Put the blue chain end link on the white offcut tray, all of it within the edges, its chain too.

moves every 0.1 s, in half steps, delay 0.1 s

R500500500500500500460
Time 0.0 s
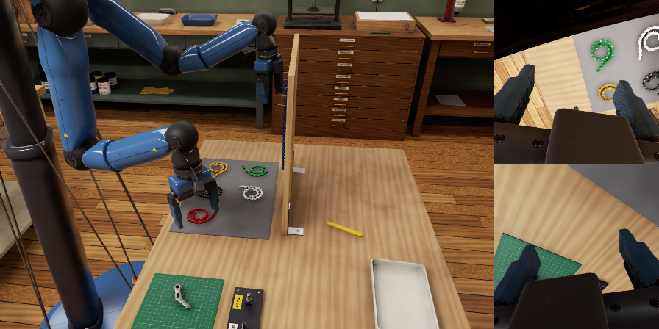C532 R462675460508600498584494554094e387640489 L517637569512599498444505417094e436609580

R502496504500498498460
R506488510500496496460
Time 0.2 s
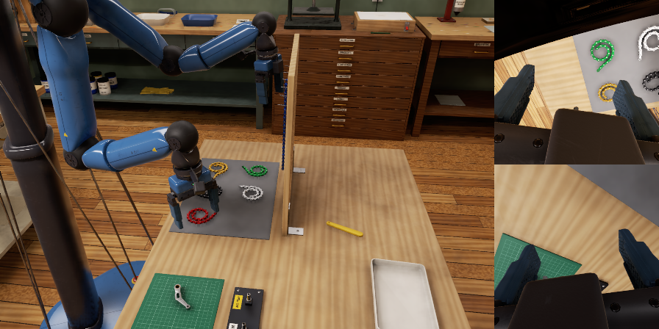C532 R462674460508600498583494555094e386640489 L517637569512599498444505417094e436608580

R516478522498492492500
R527466534498486486500
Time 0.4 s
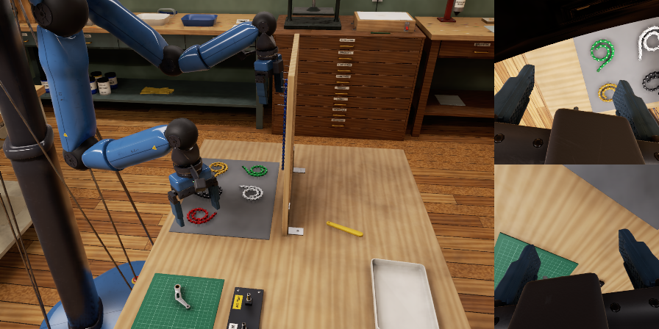C532 R464672462511599498582492557080e386640488 L517637569512599498444505417094e437608580

R535454545498480482460
R541444555498476478468
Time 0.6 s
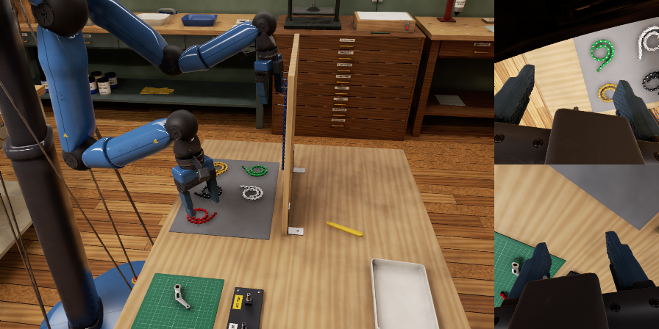C532 R468667467518598498576487563051e386640488 L517637569512599498444505417094e437608580

R545440561498474476500
R547438563498474474500
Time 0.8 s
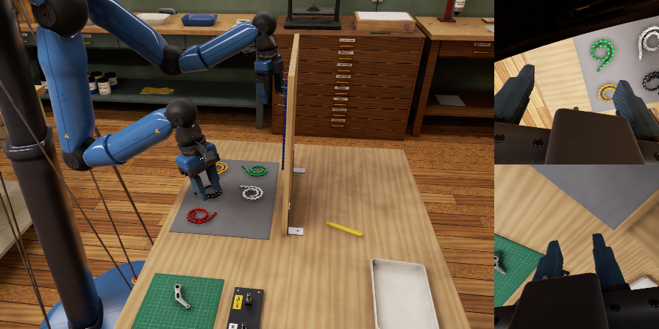C532 R473660474527596499568482571034e387640487 L517637569512599498444505417094e437608580

R549438563498474474500
R549438561498474474500
